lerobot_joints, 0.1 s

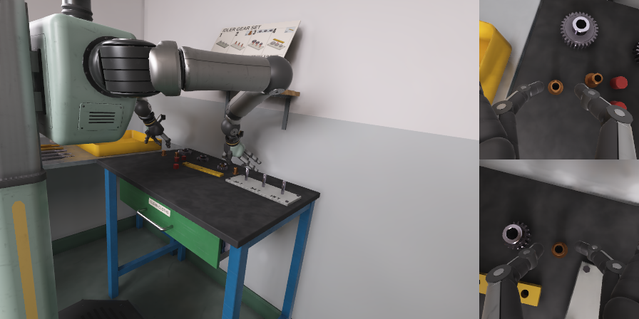R joints 99 29 -118 100 -39 -24 -137, 661 -70 842, 56 23 -80, 37 -93 -1, 42, tips 0 -31 145, 23 103 129, 0 29 146, -23 103 129. L joints 106 67 -122 125 -55 -38 -120, 548 346 854, 58 12 -80, 20 -98 0, 42, tips 0 31 145, 23 -103 129, 0 -29 146, -23 -103 129. Torso joints 664. Base. Camera -204 -759 1153, 76 59 -25, 63 -77 11
{"right_j1.pos": 98.6, "right_j2.pos": 29.3, "right_j3.pos": -117.8, "right_j4.pos": 100.0, "right_j5.pos": -38.8, "right_j6.pos": -23.6, "right_j7.pos": -136.8, "right_grip.pos": 33, "right_thumb_x.pos": 0.0, "right_thumb_y.pos": -31.0, "right_thumb_z.pos": 145.1, "right_index_x.pos": 23.0, "right_index_y.pos": 103.2, "right_index_z.pos": 128.5, "right_middle_x.pos": 0.0, "right_middle_y.pos": 28.8, "right_middle_z.pos": 146.3, "right_ring_x.pos": -23.0, "right_ring_y.pos": 102.7, "right_ring_z.pos": 129.1, "left_j1.pos": 105.5, "left_j2.pos": 67.2, "left_j3.pos": -122.0, "left_j4.pos": 124.9, "left_j5.pos": -54.5, "left_j6.pos": -38.2, "left_j7.pos": -120.1, "left_grip.pos": 33, "left_thumb_x.pos": 0.0, "left_thumb_y.pos": 30.9, "left_thumb_z.pos": 145.0, "left_index_x.pos": 23.0, "left_index_y.pos": -102.6, "left_index_z.pos": 129.1, "left_middle_x.pos": 0.0, "left_middle_y.pos": -28.9, "left_middle_z.pos": 146.5, "left_ring_x.pos": -23.0, "left_ring_y.pos": -102.7, "left_ring_z.pos": 128.9, "t1.pos": 664.1, "forward.pos": 0.0, "left.pos": 0.0, "turn_left.pos": 0.0}

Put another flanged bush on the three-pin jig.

{"right_j1.pos": 98.2, "right_j2.pos": 29.3, "right_j3.pos": -118.0, "right_j4.pos": 99.8, "right_j5.pos": -38.4, "right_j6.pos": -23.8, "right_j7.pos": -137.1, "right_grip.pos": 33, "right_thumb_x.pos": 0.0, "right_thumb_y.pos": -30.8, "right_thumb_z.pos": 145.1, "right_index_x.pos": 23.0, "right_index_y.pos": 103.4, "right_index_z.pos": 128.9, "right_middle_x.pos": 0.0, "right_middle_y.pos": 28.3, "right_middle_z.pos": 146.6, "right_ring_x.pos": -23.0, "right_ring_y.pos": 103.1, "right_ring_z.pos": 129.3, "left_j1.pos": 105.1, "left_j2.pos": 62.4, "left_j3.pos": -121.3, "left_j4.pos": 123.9, "left_j5.pos": -61.4, "left_j6.pos": -39.9, "left_j7.pos": -107.3, "left_grip.pos": 33, "left_thumb_x.pos": 0.0, "left_thumb_y.pos": 31.0, "left_thumb_z.pos": 145.0, "left_index_x.pos": 23.0, "left_index_y.pos": -102.5, "left_index_z.pos": 129.2, "left_middle_x.pos": 0.0, "left_middle_y.pos": -28.8, "left_middle_z.pos": 146.2, "left_ring_x.pos": -23.0, "left_ring_y.pos": -103.2, "left_ring_z.pos": 128.5, "t1.pos": 664.1, "forward.pos": 0.0, "left.pos": 0.0, "turn_left.pos": 0.0}
